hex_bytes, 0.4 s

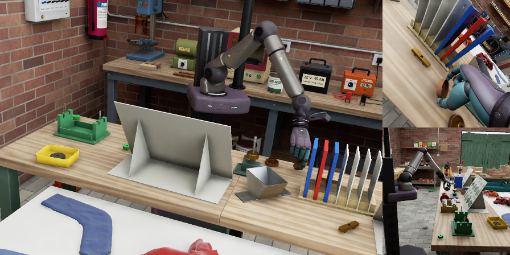R 491 685 1454, -1 100 1, -5 1 -100, 33, tips 15 13 125, 15 77 125, 6 45 63, -10 42 56, -22 42 51. Base. Camera 733, 3 37 93, 100 -9 0

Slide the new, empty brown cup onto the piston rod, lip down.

7CB7C87F2805BA97DDCFF800800800800800800800800800800800800800800800800800800
